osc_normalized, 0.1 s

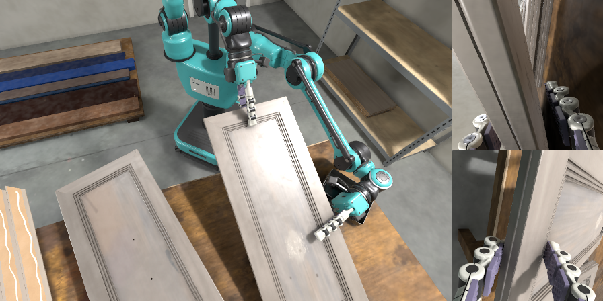R 456 370 209, 40 40 -82, 58 58 57, 41. L 659 675 87, 86 -50 -9, -23 -23 -94, 43. Camera 864 475 722, -46 -20 -87, -42 91 2

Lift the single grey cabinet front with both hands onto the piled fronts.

[0.000, 0.000, 0.000, 0.000, 0.000, 0.000, 0.52, 0.003, -0.002, -0.001, -0.004, 0.003, 0.010, 0.95]
